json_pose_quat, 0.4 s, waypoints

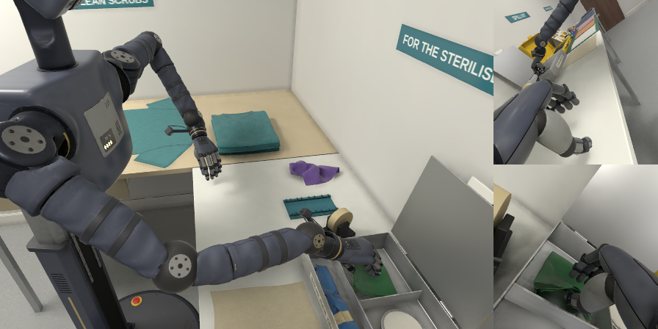R 750 -77 899, 30 7 -95, 93 22 31, 21, tips 15 29 124, 21 65 125, 4 65 125, -13 65 122, -28 67 109. L 277 296 918, 16 -30 -94, -44 83 -34, 57, tips 15 -11 125, 21 -83 125, 4 -83 126, -13 -83 122, -28 -86 109. Base. Camera 496 -663 1611, -6 83 -56, 100 6 -1
{"right": {"position": [0.750, -0.077, 0.899], "rotation": [0.098, 0.613, 0.775, 0.122], "gripper": 0.021, "thumb": [0.015, 0.029, 0.124], "index": [0.021, 0.065, 0.125], "middle": [0.004, 0.065, 0.125], "ring": [-0.013, 0.065, 0.122], "little": [-0.028, 0.067, 0.109]}, "left": {"position": [0.277, 0.296, 0.918], "rotation": [0.042, -0.236, 0.956, -0.167], "gripper": 0.057, "thumb": [0.015, -0.011, 0.125], "index": [0.021, -0.083, 0.125], "middle": [0.004, -0.083, 0.126], "ring": [-0.013, -0.083, 0.122], "little": [-0.028, -0.086, 0.109]}, "base": [0.000, 0.000, 0.000]}

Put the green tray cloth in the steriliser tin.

{"right": {"position": [0.736, -0.081, 0.929], "rotation": [0.107, 0.611, 0.773, 0.132], "gripper": 0.030, "thumb": [0.015, 0.025, 0.124], "index": [0.021, 0.069, 0.125], "middle": [0.004, 0.070, 0.125], "ring": [-0.013, 0.069, 0.122], "little": [-0.028, 0.072, 0.109]}, "left": {"gripper": 0.058}}
